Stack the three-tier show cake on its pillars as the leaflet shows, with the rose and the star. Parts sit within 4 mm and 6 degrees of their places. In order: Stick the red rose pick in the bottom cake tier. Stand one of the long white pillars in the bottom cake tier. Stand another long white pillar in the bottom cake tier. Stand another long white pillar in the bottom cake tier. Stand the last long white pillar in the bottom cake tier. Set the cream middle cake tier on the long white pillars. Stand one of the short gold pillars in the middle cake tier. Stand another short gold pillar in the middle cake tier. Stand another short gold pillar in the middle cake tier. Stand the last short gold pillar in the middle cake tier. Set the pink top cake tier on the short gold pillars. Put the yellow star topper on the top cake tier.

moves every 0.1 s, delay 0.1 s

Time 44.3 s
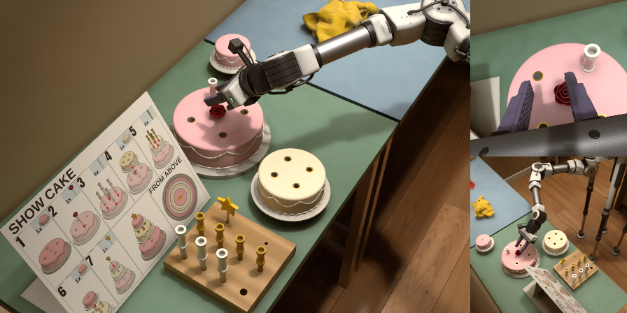C548 R488754521435566538551500586038e608708536

R506499432499493499500e484494488
R506499432499491500500e484493487
R507500432500490500500
R507501432500488500500
R506501431500487500500
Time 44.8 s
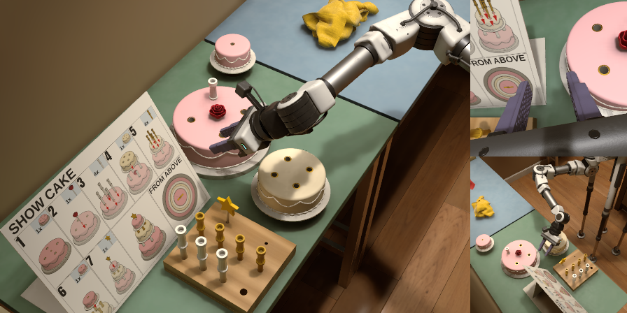C548 R492754489431566530540500592042e601706530

R506501431500485500500
R507500431500483500500
R508501431500482500500e482499481
R507501431499481500500e482499480
R506502434499482500500e482501479
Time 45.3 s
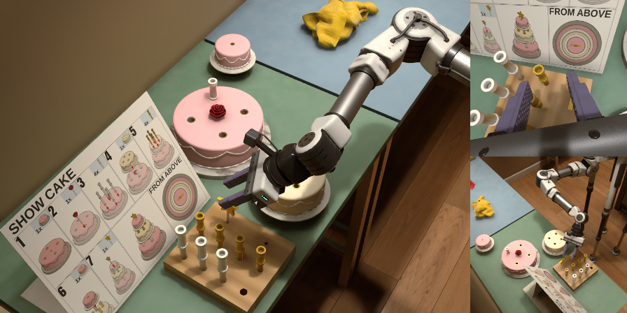C548 R497754448425566507509500600042e589707519

R504503445500485501500
R502504459500488501500
R499503477
R498502491
R499501498500499500500
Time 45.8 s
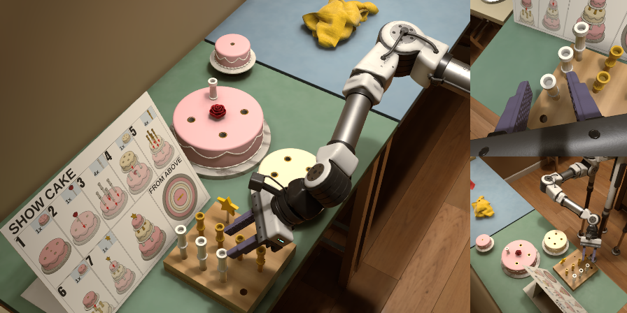C548 R498756426425565491489500599042e583709511

hold
R500500501
hold
hold
hold
R495510500
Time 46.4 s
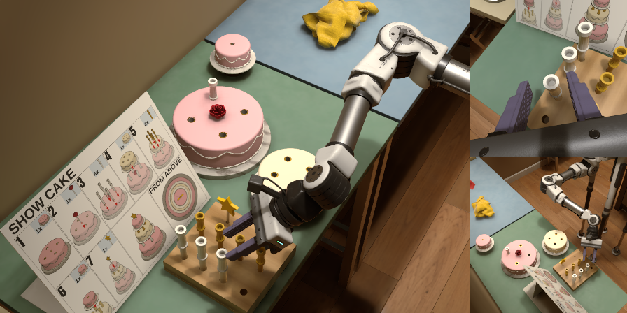C548 R498756426425565491488500599042e583709512

R489520499
R487523498
R489519499500500500474
R494511499
R498505500
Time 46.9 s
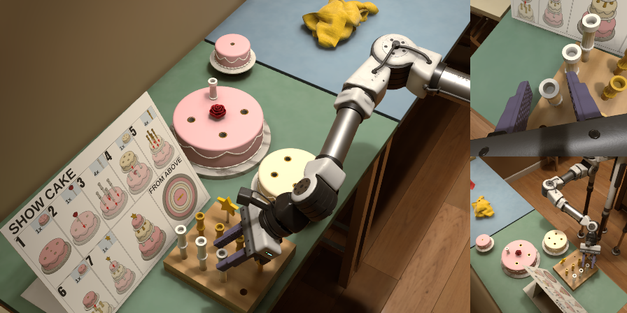C548 R493765426425566491488500599041e581715509

hold
hold
R500500500
hold
R500500500500500500494
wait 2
R500488500
R500475500e502482501
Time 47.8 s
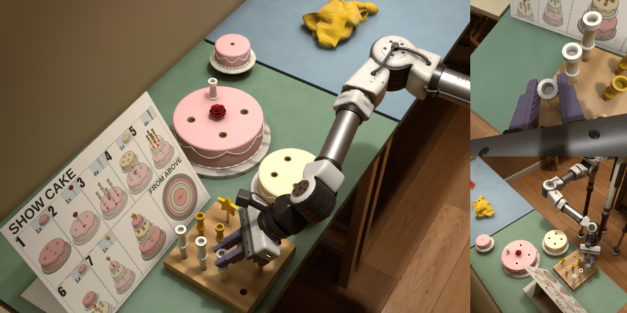C548 R492764426425565491488500599021e581714509

R500460503e504474502
R499450508500501500500e507470504
R499448522
R498452535500502500500
R498464548500504500500
